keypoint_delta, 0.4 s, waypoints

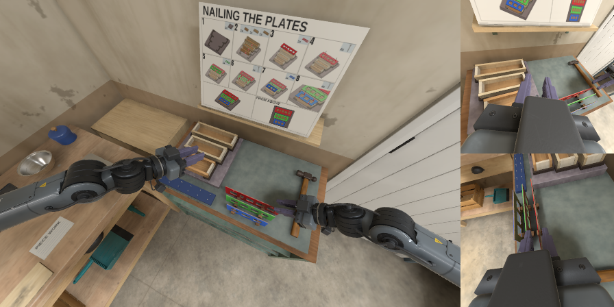R 181 592 142, -70 64 32, 42 0 91, 22. L -112 454 285, 69 42 59, 65 0 -76, 26. Base. Head 8 58. Camera 729, 0 85 53, 100 0 0

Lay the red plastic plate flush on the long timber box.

R501541503502502498501502499 L500500500 B500500500
